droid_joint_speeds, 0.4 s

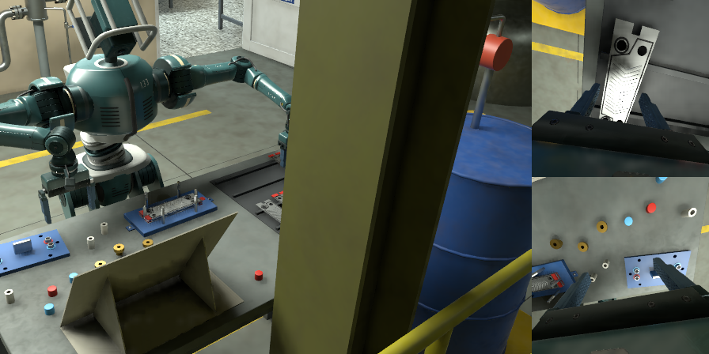R joints 126 72 -122 125 -79 86 -130, 359 -302 169, 1 0 -100, 0 -100 0, 110. L joints 109 104 -122 99 -97 78 -3, 285 569 28, -1 0 -100, 0 -100 0, 70. Torso joints 411. Base. Camera 1640 -743 1041, -65 57 -50, 63 77 6

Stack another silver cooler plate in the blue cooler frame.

[0.00, 0.00, 0.00, 0.00, 0.00, 0.00, 0.00, 0.00, -0.01, -0.02, -0.05, -0.02, 0.00, -0.06, 0.00, 0.51, 0.000, 0.000, 0.000, 0.000]
